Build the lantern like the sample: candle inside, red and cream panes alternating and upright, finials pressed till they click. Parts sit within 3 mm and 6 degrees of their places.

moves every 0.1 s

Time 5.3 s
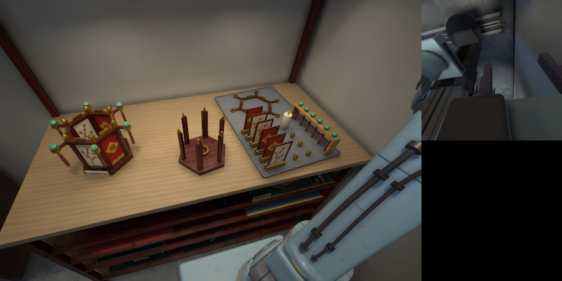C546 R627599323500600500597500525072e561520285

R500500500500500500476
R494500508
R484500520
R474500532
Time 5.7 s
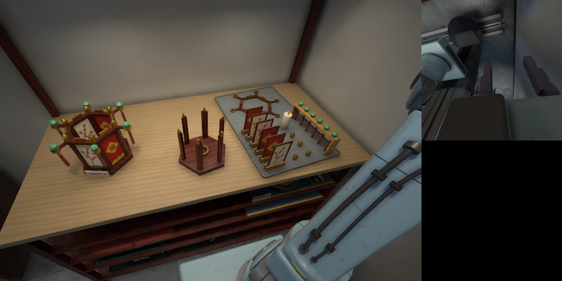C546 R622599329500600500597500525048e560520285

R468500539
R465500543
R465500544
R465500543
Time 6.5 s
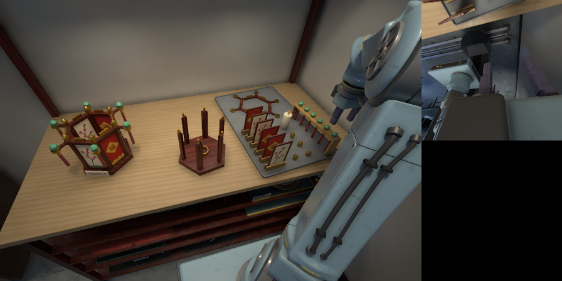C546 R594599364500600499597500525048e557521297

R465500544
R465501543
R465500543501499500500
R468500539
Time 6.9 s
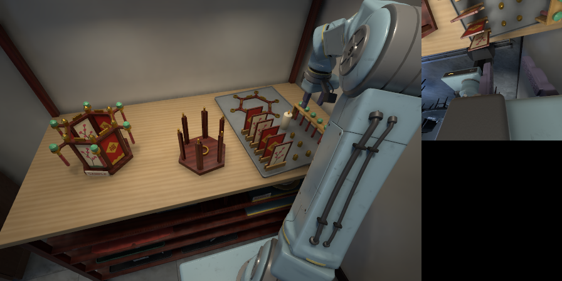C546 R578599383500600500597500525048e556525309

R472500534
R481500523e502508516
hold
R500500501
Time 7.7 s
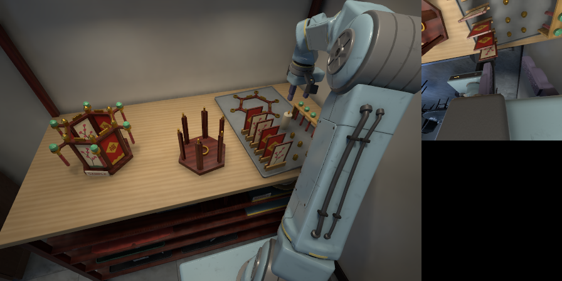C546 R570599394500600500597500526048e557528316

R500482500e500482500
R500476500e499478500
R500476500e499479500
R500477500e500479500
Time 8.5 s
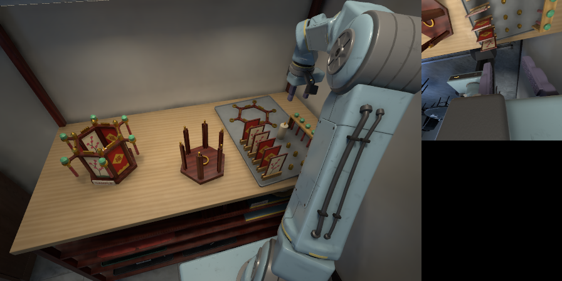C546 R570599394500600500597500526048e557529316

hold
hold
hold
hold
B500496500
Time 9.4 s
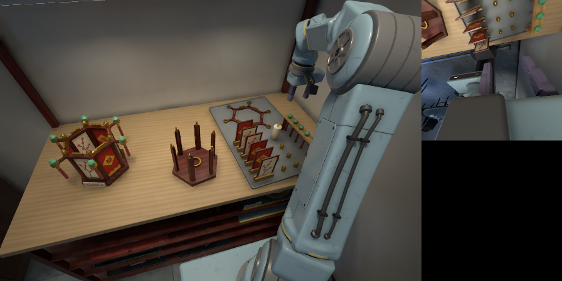C546 R570599394500600500597500526048e557528316

B500446500
B500449499
B499457499
B499470500
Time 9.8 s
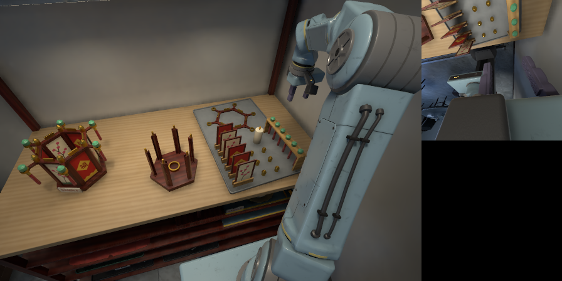C546 R570599394500600500597500526048e556529316

B500485500
hold
hold
hold
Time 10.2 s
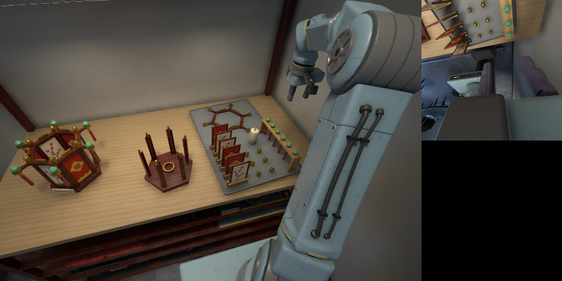C546 R570599394500600500597500526048e557528316

hold
hold
hold
R498495504500501500500
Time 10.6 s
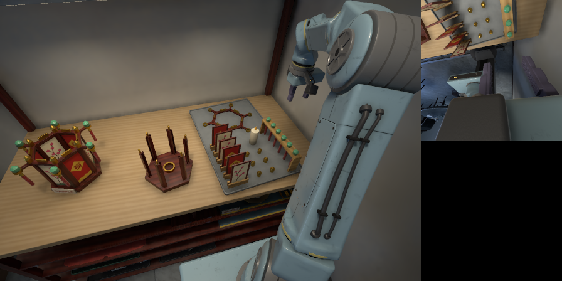C546 R570599394500600500597500526048e556528316

R495492508500502500500
R490504516500505500500
R485521523500507500500
R484533527500508500500
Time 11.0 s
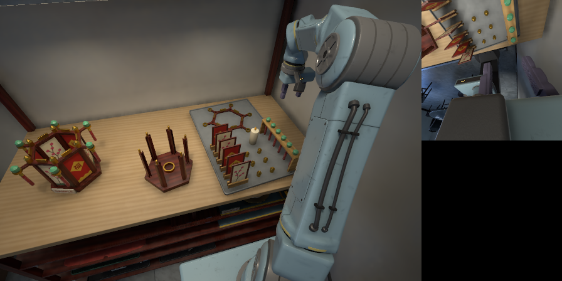C546 R565603402500600500598500518048e556531322

R484537527500509500500
R485539525500510500500
R485541523500510500500
R486541522501509500500
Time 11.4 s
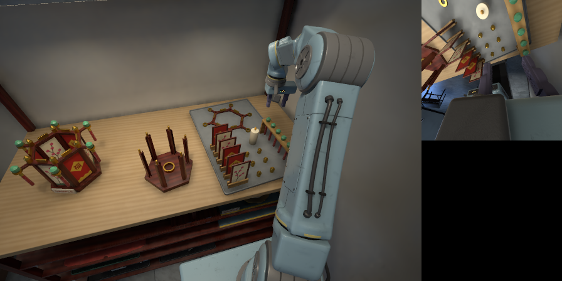C546 R559621412500600500600500503048e554540335

R486541522501509500500
R487543521500510500500
R488544520500510500500
R489544518500509500500
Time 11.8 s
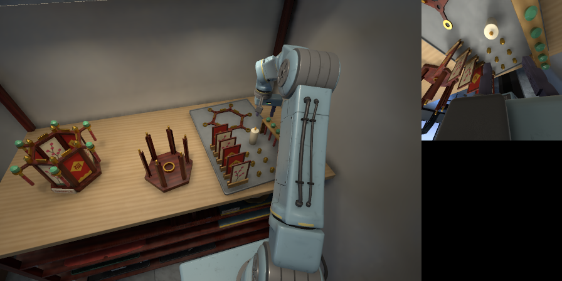C546 R553640422500600500599500488048e551552347

R490543516500509500500
R493539512501507500500
R495532507501504500500
R498518503
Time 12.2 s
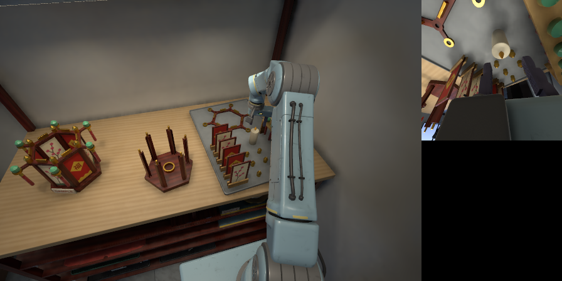C546 R550655426500600500598500480048e549562356

hold
hold
hold
R500510500
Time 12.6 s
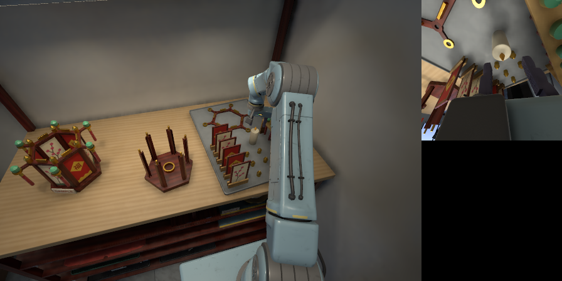C546 R550656426500600500598500480048e549563356

R500521499
R500527499
R500526500500500500494
R501519500
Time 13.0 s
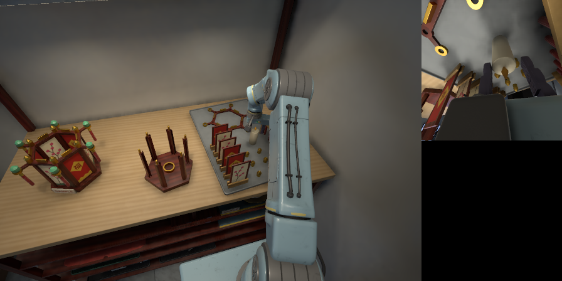C546 R550667426500600500598500480042e549568360

R501510500
hold
hold
R500500500500500500491
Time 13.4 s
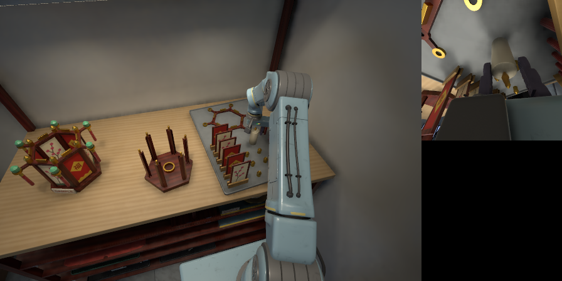C546 R550668426500600500598500480040e550570360

hold
hold
R500500500500500500493
hold
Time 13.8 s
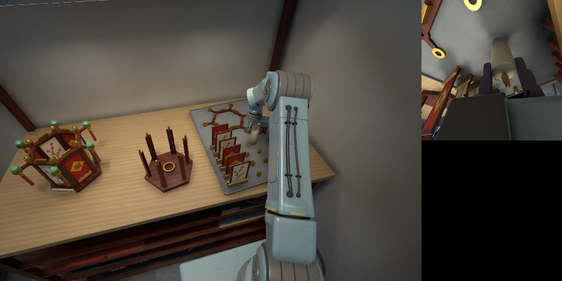C546 R550668426500600500598500480037e550570360

hold
hold
hold
hold
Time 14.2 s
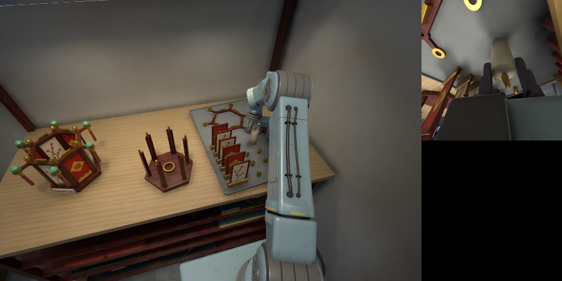C546 R550668426500600500598500480036e550570360

R500484500
R499468500
R494454497e499475485
R488451494
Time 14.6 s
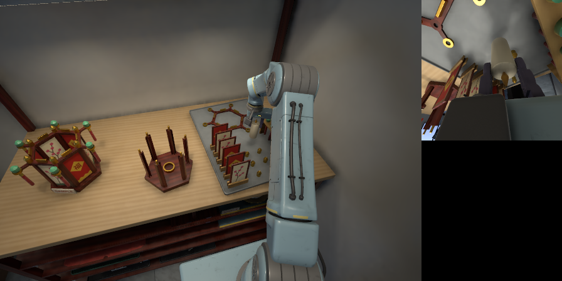C546 R549654425500600500598500480036e549563356

R480451491
R473455489
R466460486
R463464484
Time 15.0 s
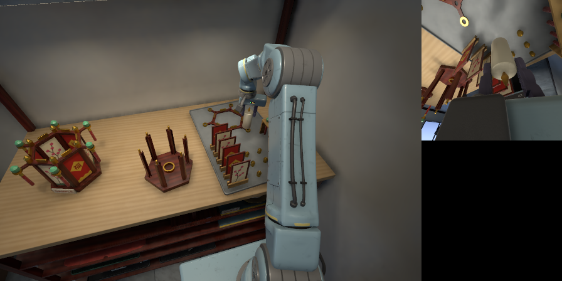C546 R536635420500600500598500480036e543551347

R459468482
R457473482
R455477481
R453479480
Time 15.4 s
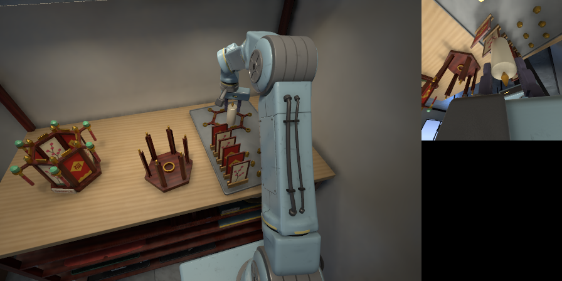C546 R517623411501600500598500480036e534542339

R453481479
R452484479
R451487480
R451489479
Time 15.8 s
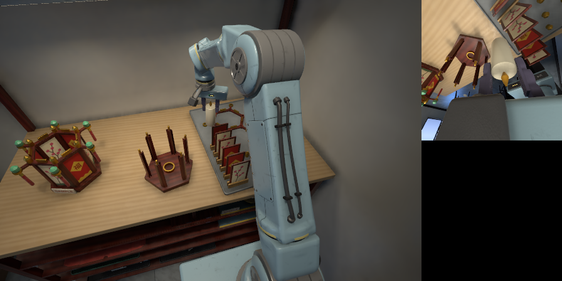C546 R495616402501600500598499480036e525538332

R451491479
R451493479
R450496479
R450498478e481502496
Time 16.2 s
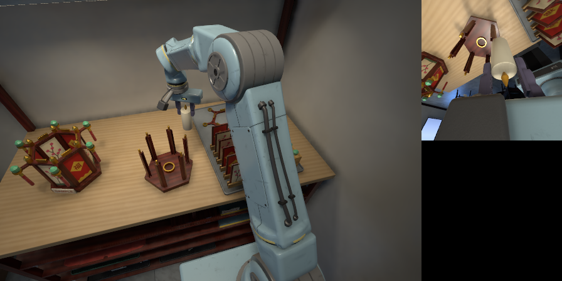C546 R474614393501600500598499480036e515537328

R450502478
R452507479
R460514483
R471519488
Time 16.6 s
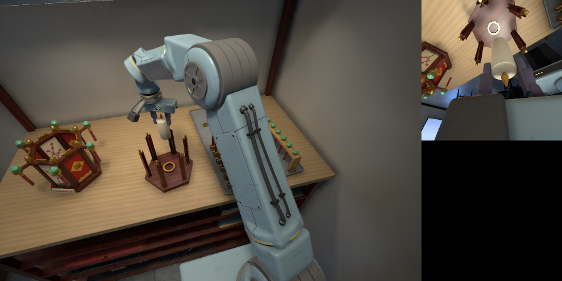C546 R456617385501600500598499480036e506540327

R486513494
R496504498
hold
R500500500
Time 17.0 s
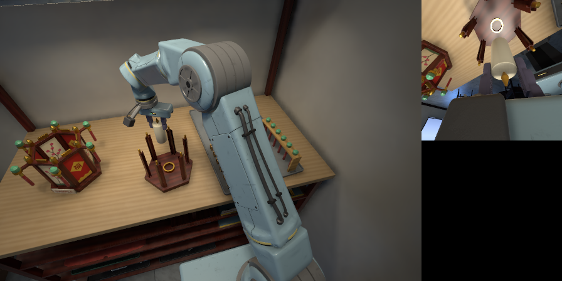C546 R452620384501600500598499480036e503541327

R500503500
R501515500
R502530501500500501500
R501542501
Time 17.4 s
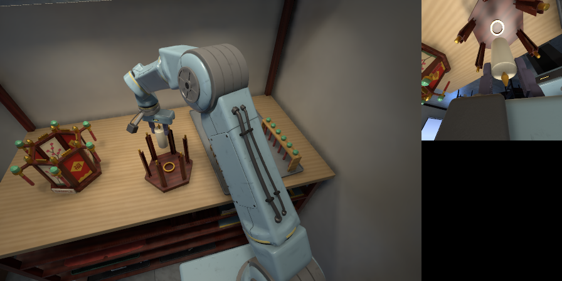C546 R453627384500600500598500480036e503543329

R501550500
R501553500
R501552500
R500546499
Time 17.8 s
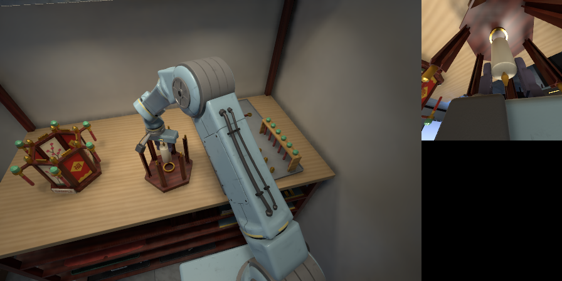C546 R453653384500600500598500480036e498551336

R500536500
R501520500
R501506500
hold
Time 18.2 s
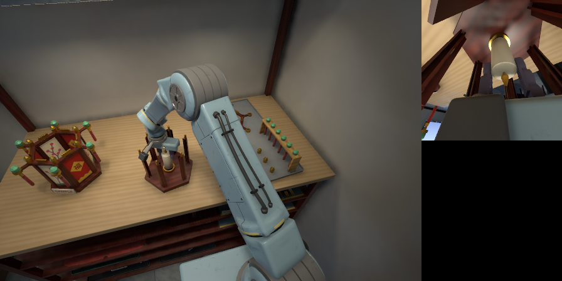C546 R453660384500600500598500480036e496556339

hold
hold
hold
R499499500
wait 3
R500501500
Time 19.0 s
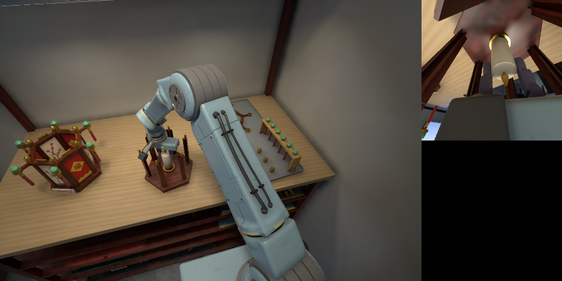C546 R453660384500600500598500480036e496556339

R500503499
R500506499
R500508499
R500509500
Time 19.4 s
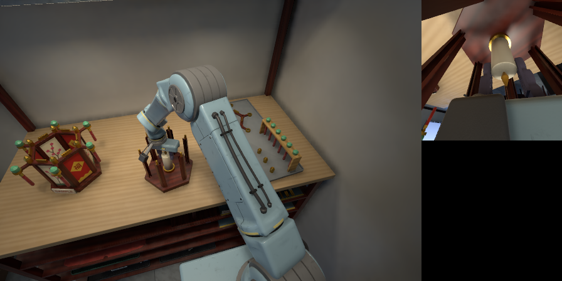C546 R453662384500600500598500480036e495557340

R500509500
R500506500
hold
hold
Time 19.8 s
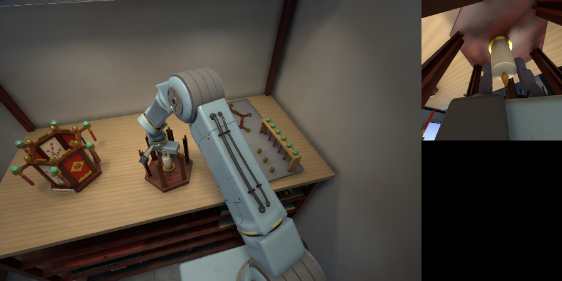C546 R453665384500600500598500480036e494558341

R500501500500500500511
hold
hold
hold
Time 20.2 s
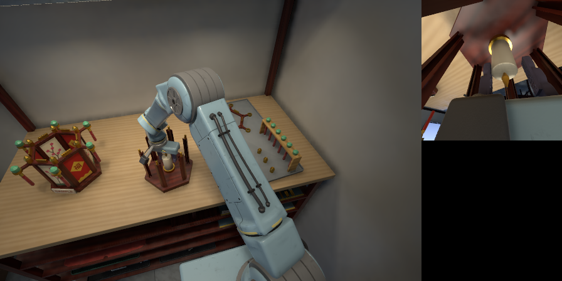C546 R453665383500600500598500480048e494559340

hold
hold
R500496501
R499489501
R499474500
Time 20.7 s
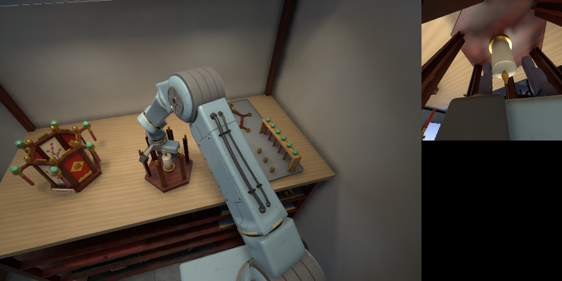C546 R453663384500600500598500480048e495557340

R499460499
R500452500e515478487
R502451500499501500468e516479487
R514458498499506500500
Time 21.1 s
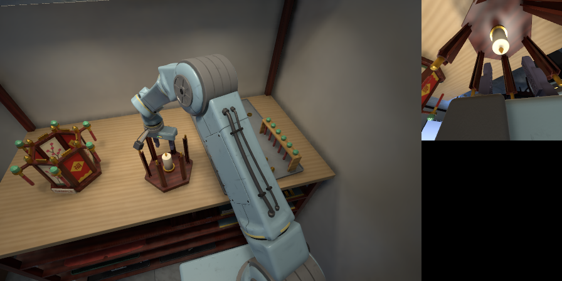C546 R453643384500600500598500479047e500548334

R526469493500512500500
R538480491500516500500
R546487491500518500500
R549492490500519500500
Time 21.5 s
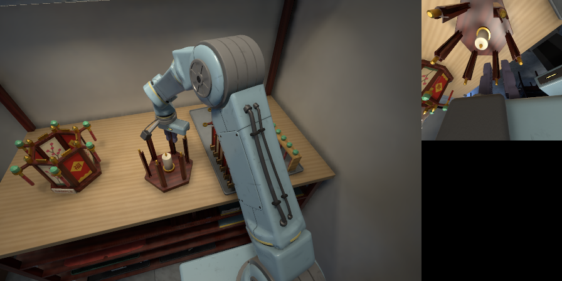C546 R468633380500600500591500458016e509538326

R551495489500519500500
R551498489499519500500
R550501489499519499500
R551503489500519499500
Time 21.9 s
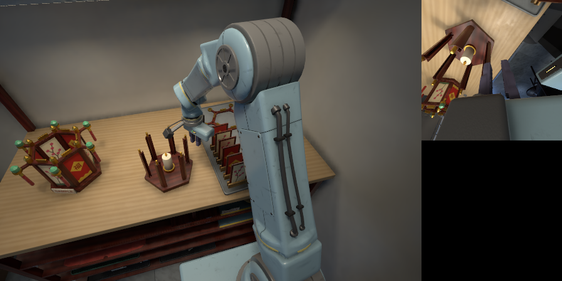C546 R488632376500600500577500436016e519530318

R550504489500518500500
R550506490499519500500
R550509490499519499500
R549513490500519499500
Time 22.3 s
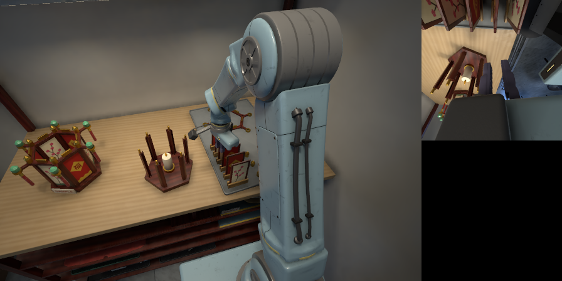C546 R513635370500600500552500415016e526527314

R546517490500518500500
R536522492500514500500
R525524495500509500500
R512515498
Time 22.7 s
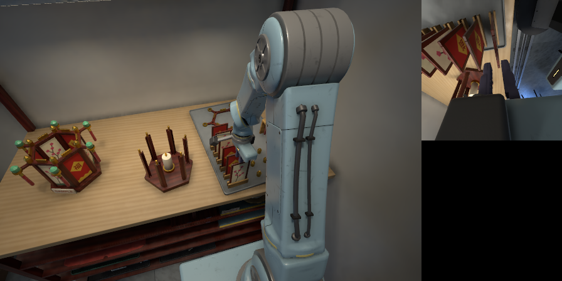C546 R528643367500600500534500406016e531528318

R504504499500501499500
hold
hold
hold
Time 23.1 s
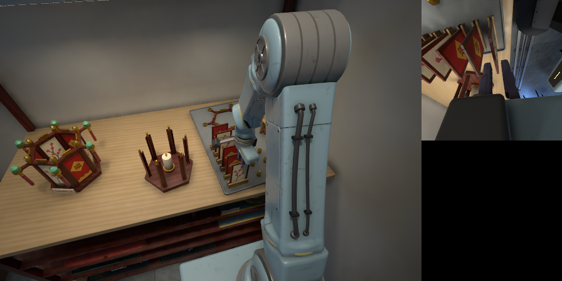C546 R530645366501600500532500405016e531528318

hold
R500504500
R501509500
R501514500
